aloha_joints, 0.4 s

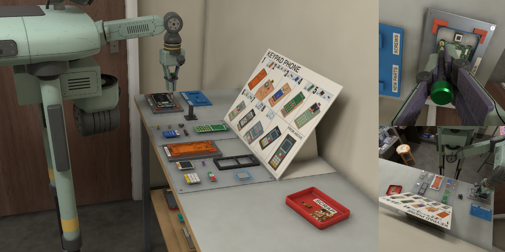R joints -96 111 74 107 65 98 70, 575 263 937, 0 1 -100, -100 -5 0, 6. Torso joints 558. Base. Camera 26 -1025 1420, 40 81 -42, 90 -43 3
[-1.668, 1.944, 1.286, 1.875, 1.132, 1.716, 1.224, 0.05, 0.558, 0.000, 0.000, 0.000]

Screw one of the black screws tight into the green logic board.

[-1.681, 1.948, 1.281, 1.888, 1.118, 1.714, 0.253, 0.00, 0.558, 0.000, 0.000, 0.000]
